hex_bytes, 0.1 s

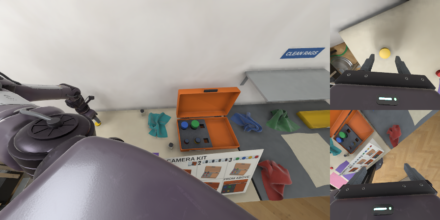R 464 197 25, 0 100 0, 85 0 -52, 110. L -498 679 397, 0 100 0, 93 -1 -37, 60. Base. Head 32 54. Camera 734, 0 81 58, 100 0 0

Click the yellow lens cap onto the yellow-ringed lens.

8008008008008008000008017FE81A8008008007A8800800800800800
